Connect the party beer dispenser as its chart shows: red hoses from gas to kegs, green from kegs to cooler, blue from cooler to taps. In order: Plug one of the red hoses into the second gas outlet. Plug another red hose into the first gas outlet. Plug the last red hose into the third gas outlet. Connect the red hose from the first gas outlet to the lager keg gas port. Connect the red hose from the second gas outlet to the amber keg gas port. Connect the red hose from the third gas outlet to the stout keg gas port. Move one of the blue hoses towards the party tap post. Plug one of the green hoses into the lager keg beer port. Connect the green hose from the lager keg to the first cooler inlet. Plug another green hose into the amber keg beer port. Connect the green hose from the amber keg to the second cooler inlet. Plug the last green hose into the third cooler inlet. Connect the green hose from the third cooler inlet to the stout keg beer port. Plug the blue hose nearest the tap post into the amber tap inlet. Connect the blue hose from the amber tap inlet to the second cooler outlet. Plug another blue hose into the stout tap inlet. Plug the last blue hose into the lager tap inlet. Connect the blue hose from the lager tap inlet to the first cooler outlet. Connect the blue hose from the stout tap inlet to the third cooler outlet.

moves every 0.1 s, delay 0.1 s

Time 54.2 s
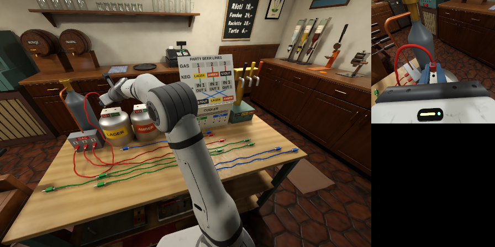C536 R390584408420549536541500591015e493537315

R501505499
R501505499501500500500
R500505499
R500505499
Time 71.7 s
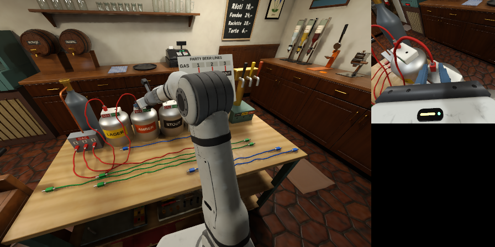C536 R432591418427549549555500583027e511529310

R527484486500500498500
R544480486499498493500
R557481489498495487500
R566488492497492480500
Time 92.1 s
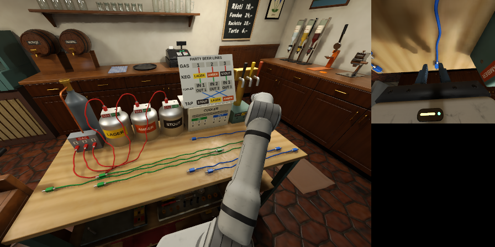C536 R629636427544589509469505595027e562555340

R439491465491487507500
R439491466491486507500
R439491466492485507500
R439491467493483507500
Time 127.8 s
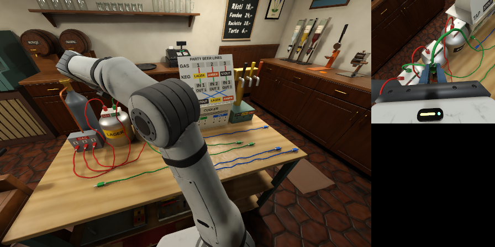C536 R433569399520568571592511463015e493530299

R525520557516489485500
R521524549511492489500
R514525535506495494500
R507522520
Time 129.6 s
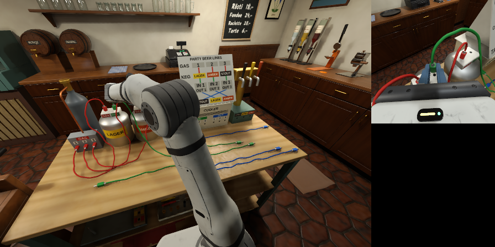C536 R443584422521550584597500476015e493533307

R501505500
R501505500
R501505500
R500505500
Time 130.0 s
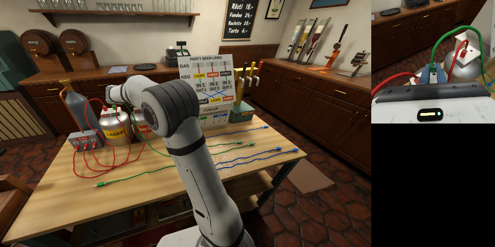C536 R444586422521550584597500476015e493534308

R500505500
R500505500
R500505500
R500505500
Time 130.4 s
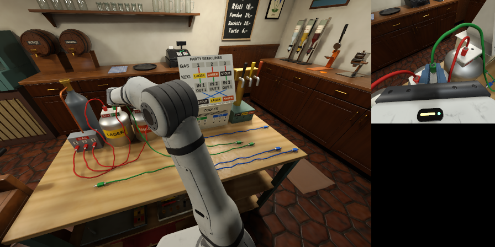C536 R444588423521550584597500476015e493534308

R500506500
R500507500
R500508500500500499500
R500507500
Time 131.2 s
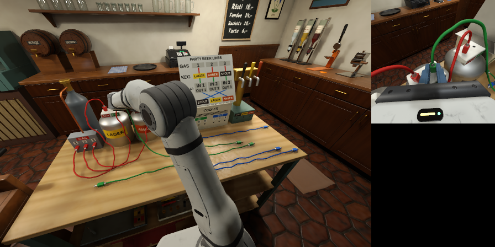C536 R443592423521548585597500476015e492535309

R500513500
R500501501499500500500
R500501501498500500500
hold
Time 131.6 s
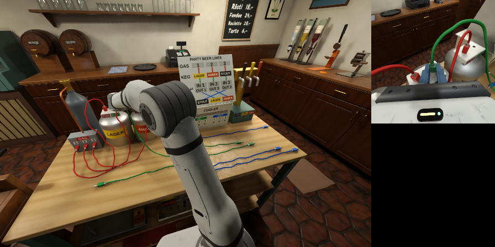C536 R444591423521548585597499476015e492534309

hold
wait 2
R500501500499500500500
R500500500
hold
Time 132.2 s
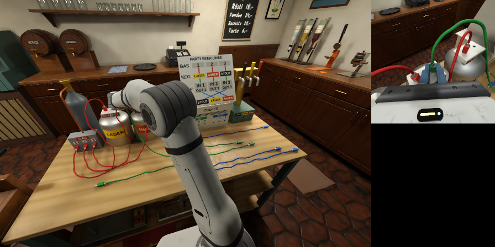C536 R443592423521549585597499476015e492535309

hold
hold
R500500500500500500514
R500500500500500500512
hold
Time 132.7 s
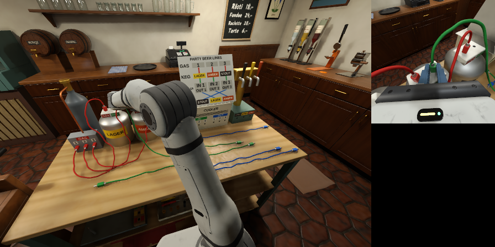C536 R444592423521549585597499476025e492534309

hold
hold
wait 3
R500497495
R499492489500500501500
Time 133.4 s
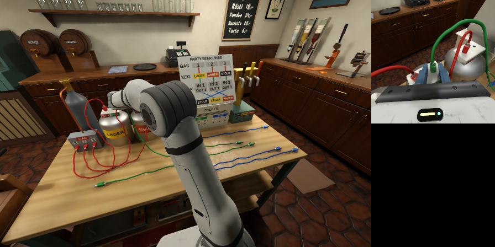C536 R444592422521549584597499476027e492535309

R503479480501501503500
R511467476503502507500
R526460481505507514500
R538462491506513521500
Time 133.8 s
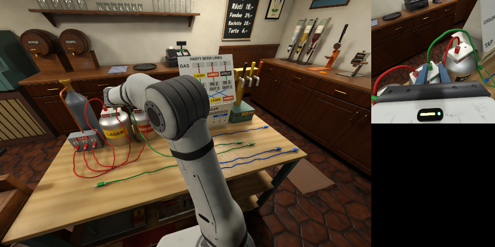C536 R449579414519548586595511472027e500528299

R541470497505516524500
R539478497505517525500
R537484497505518525500
R538489498505518524500
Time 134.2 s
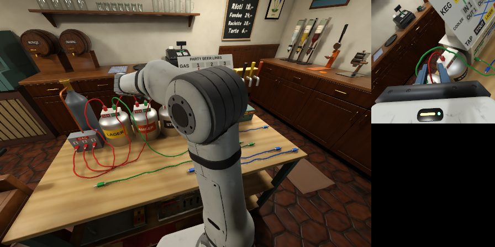C536 R465569412523549584575546453027e510523292

R539491497505518523500
R539493496505518524500
R539495496505519523500
R540498497505520523500
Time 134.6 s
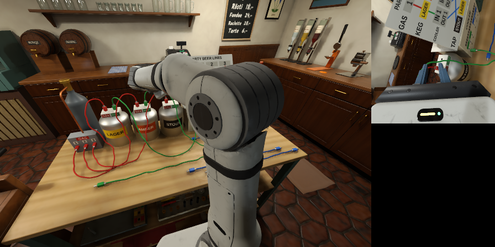C536 R482566411528551581540571442027e517521287

R540499497505520522500
R540501496506520522500
R540503496506520522500
R540505496506521521500
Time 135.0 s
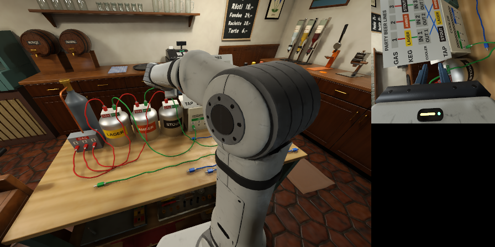C536 R499566409534554577496582444027e522520283

R540507496506522520500
R539509496506522520500
R539511496506522520500
R538513496506523519500
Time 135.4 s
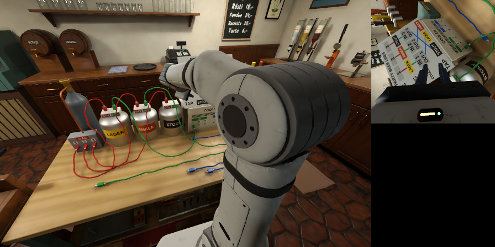C536 R516570407540559570455580459027e525520281

R537516496506523519500
R536519496507523518500
R536520495507524517500
R534523495506524517500
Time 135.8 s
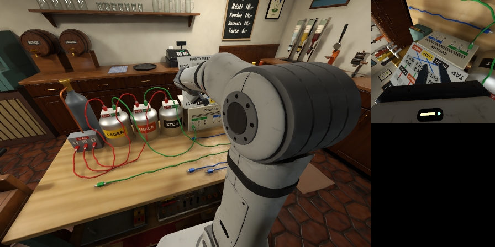C536 R532578406547564561426566488027e526520282

R533525496506525517500
R532526496506525516500
R531527496506525516500
R531528495507526515500
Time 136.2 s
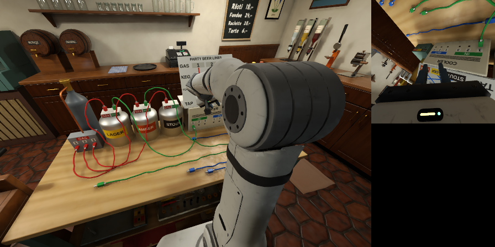C536 R545589404550571550414545523027e527520286

R530528495507526514500
R529529496507526514500
R529528496507526513500
R529527496508527512500
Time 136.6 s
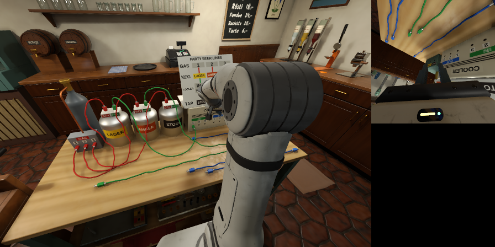C536 R558601402552577537423524559027e529522294

R528527496508527511500
R528527496508527511500
R530529495508527510500
R532530495507528509500
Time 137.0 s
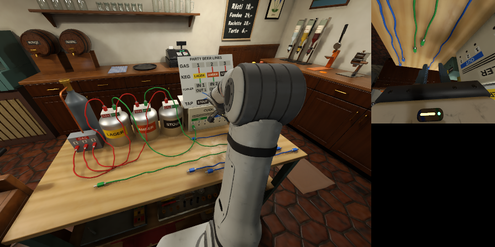C536 R571613400552581526451504587027e532524302

R535535495505527508500
R536538495503524507500
R528536495500516505500
R516530497497508502500
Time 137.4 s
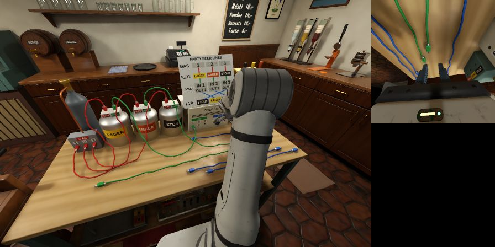C536 R584629398550586512483496598027e538529313

R506520498497503501500
R502512499498501500500
R500504499499500500500
hold
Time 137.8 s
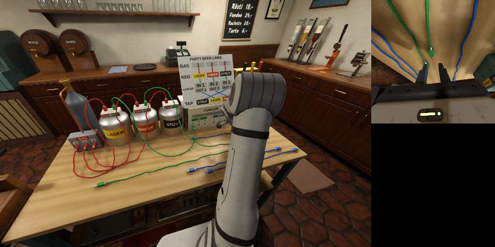C536 R586635397550586507486500599027e540532318

hold
hold
R500503500
R500508499
R500516499500501500500
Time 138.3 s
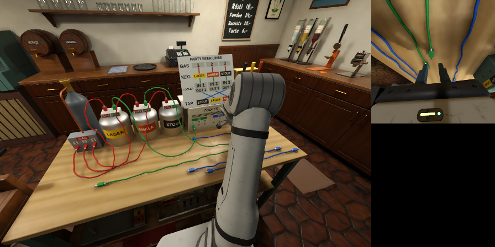C536 R586636397550586507486500599027e540532319

R500521498
R500522498499501500500
R500518499
R500514500
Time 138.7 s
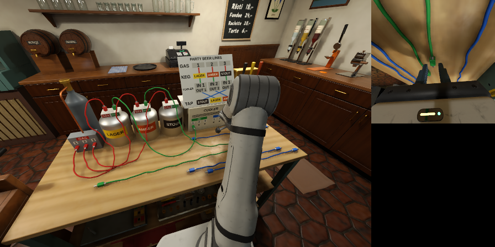C536 R586645397550586506487501599027e541535323

R500511500
R500507500
R500504500
hold
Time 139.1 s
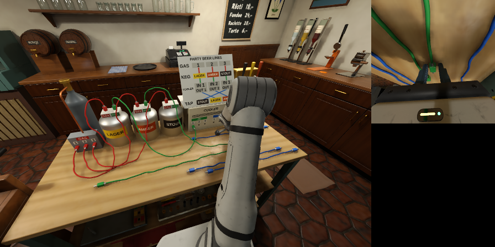C536 R586648397550586506487501599027e541536325

R500501499
R500501500500500501473
hold
hold
R500501500
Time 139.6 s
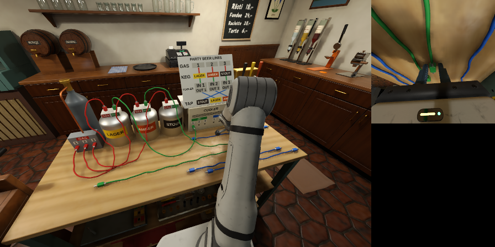C536 R586648397549587506487501599022e541536325

hold
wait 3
R500498500
R500493500
R500481500
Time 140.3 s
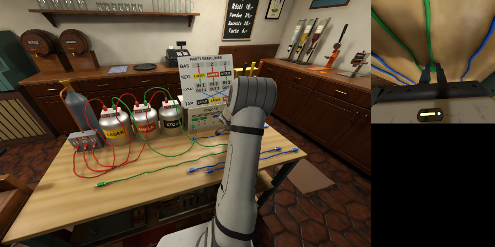C536 R586648397549587506487500599015e541536324

R499468501500498499500
R493457503500488500500
R487452505500478500500
R482456506500472500500
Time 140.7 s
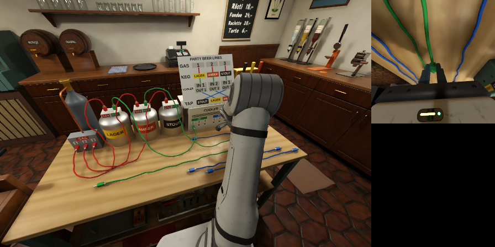C536 R584633397548587512476500597015e538529313

R477465508500470500500
R470475509500470500500
R464482510500470500500
R460492511500469500500
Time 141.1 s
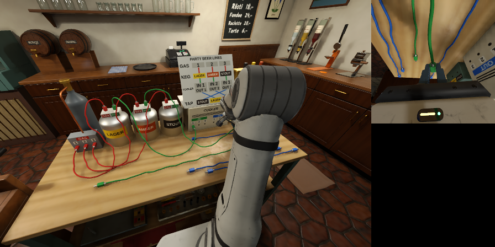C536 R573620401539587531437501578015e535524302

R459502511500469501500
R460509510500469501500
R461514509500469500500
R462518508500470500500
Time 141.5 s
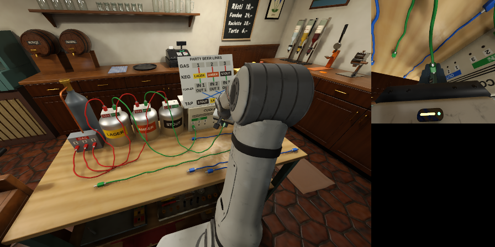C536 R556621406521587545409500542015e533523300

R463521508500471500500
R467521507500472500500
R469521506500473500500
R468522509499474501500
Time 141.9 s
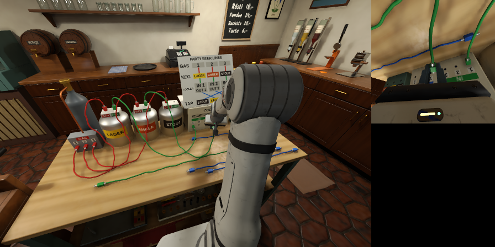C536 R541629409501587550400501501015e532525305

R468523513499477501500
R476517517500485500500
R485509517501492500500
R492503513
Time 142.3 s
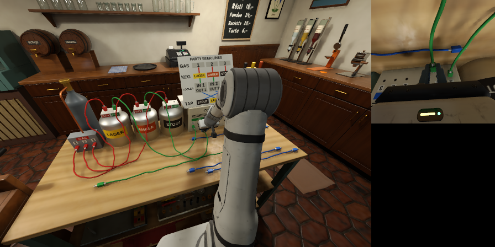C536 R529637415487587548404500474015e532529314

R497502508
hold
hold
R500499500
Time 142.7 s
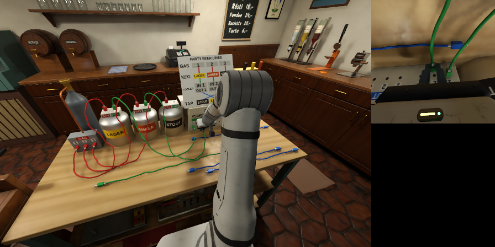C536 R528638418486587548404500472015e532530316

hold
hold
R500500500
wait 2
R500500501499500500500
R499499503
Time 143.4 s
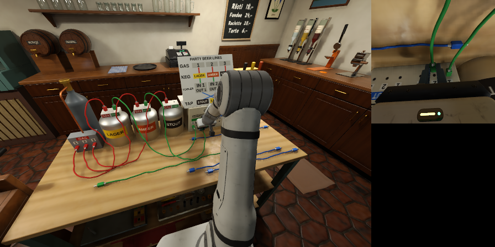C536 R528638418486587548404500472015e532530316

R499499505
R498499505499500500500
R498500505
R498500505
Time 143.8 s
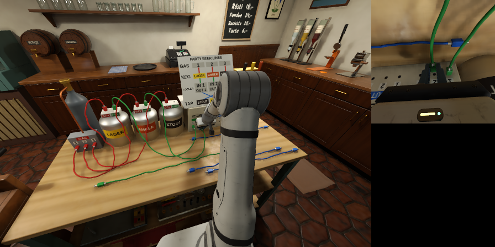C536 R528638420486587547404500472015e531531318

R498499505
R498499505
R498500505
R499500506
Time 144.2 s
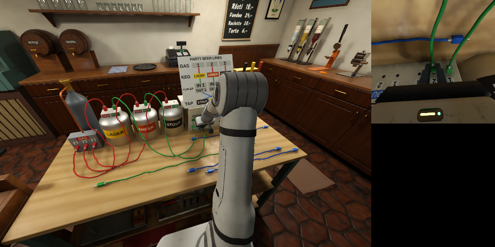C536 R527638422486588546404500472015e531532319

R499500506
R498500505
R498500506
R498500507
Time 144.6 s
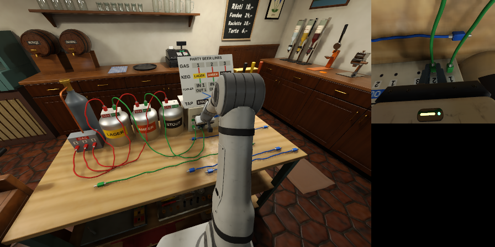C536 R526638424486588546404500472015e531533321

R498500507
R497500508
R497500509
R497500509
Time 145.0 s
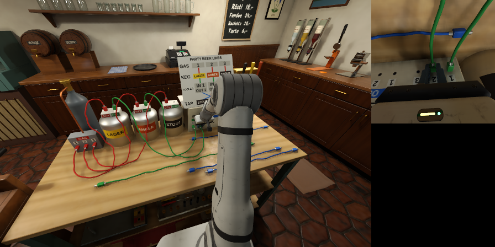C536 R525638426487588546404500472015e530534323

R497500510
R500501501500500500500
R499500501501500500500
hold
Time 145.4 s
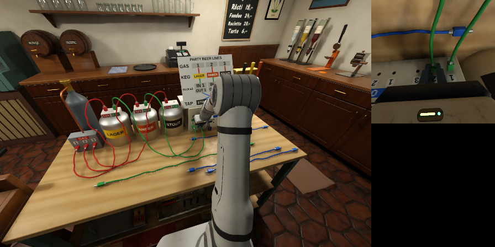C536 R525638426487588545404500472015e530534323

hold
hold
hold
hold
R499500501501499501500
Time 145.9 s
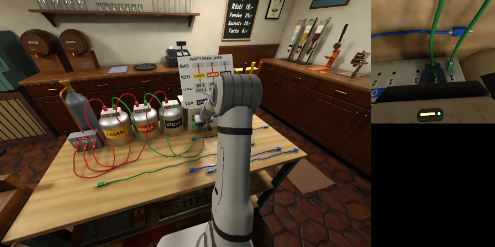C536 R525638426487588546404500473015e530534323

hold
R500499500501500500500
hold
hold
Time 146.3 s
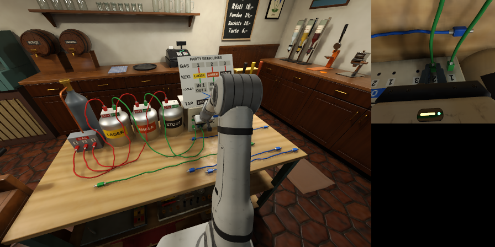C536 R526638426487588546404500472015e531534322

R500499500500500500514
R500499500500500500512
hold
R500500500
hold
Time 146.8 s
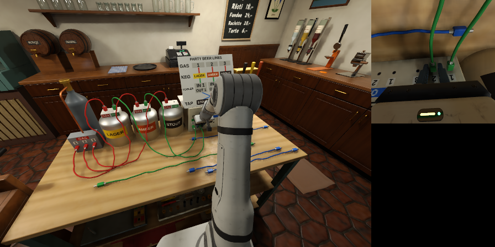C536 R526638426487588546404500472028e531534322

hold
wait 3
R500497498
R501493496
R505485491
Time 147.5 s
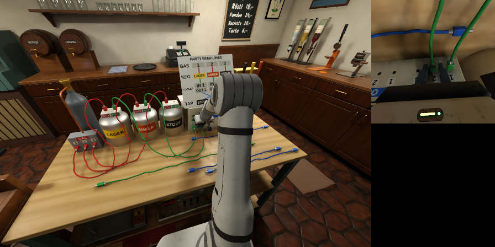C536 R526637425487588546404500472027e531533321

R512479486500502500500
R529480482500511500500
R545487480500521500500
R552494481500527500500
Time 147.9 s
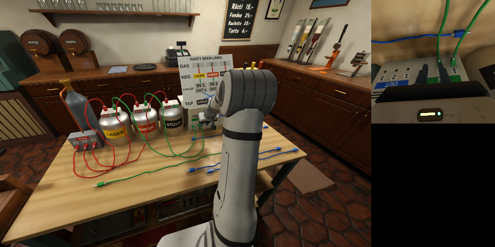C536 R537629418494587548401500488027e533528312

R550498483500530500500
R549500484500531500500
R549500485501531499500
R549500484501531499500
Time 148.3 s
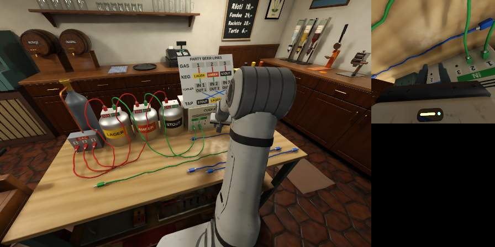C536 R558629411515587547405500531027e536526307

R549500483500531500500
R549499482500532500500
R549499482500532499500
R548500482500531499500
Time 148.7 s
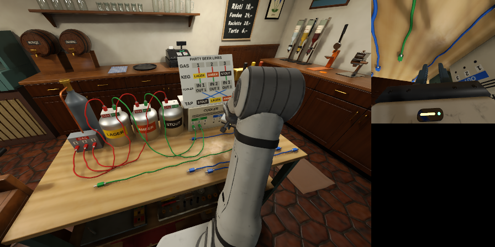C536 R579628404534587535429500570027e539527307

R548501482500531499500
R548501482500529499500
R546504482500525499500
R533511487500516500500
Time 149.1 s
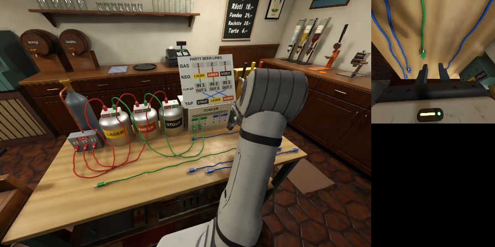C536 R599629396546587519463500593027e544529311

R517515494500507500500
R506513498
R502508499
R500503500
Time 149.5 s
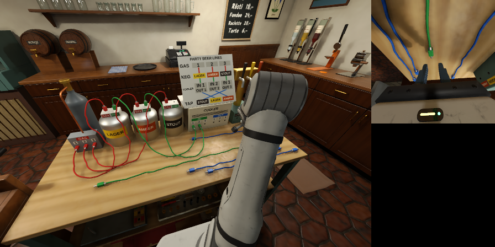C536 R603634394547587516469500595027e547531314

hold
hold
hold
R500504499
R501509499
